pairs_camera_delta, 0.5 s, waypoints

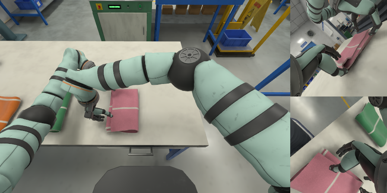R -162 85 496, 57 46 68, -82 31 48, 40, tips 13 13 105, 18 66 105, 3 65 105. L -166 -39 578, 42 66 62, -80 -5 60, 40, tips 13 -13 104, 18 -65 105, 3 -66 105. Base. Head 0 46. Camera 1307, 0 -56 -83

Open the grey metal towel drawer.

R: position x=+1 y=-5 z=-7 grip=-3 thumb thumb_x=+0 thumb_y=+2 thumb_z=+0 index index_x=+0 index_y=-2 index_z=+0 middle middle_x=+0 middle_y=-2 middle_z=+0 | L: position x=-4 y=-4 z=-3 grip=+1 thumb thumb_x=+0 thumb_y=+0 thumb_z=+0 index index_x=+0 index_y=-1 index_z=+1 middle middle_x=+0 middle_y=+0 middle_z=+0 | base forward=+0 left=+0 turn_left=+0.0 | head pan=+0.0 tilt=-0.1
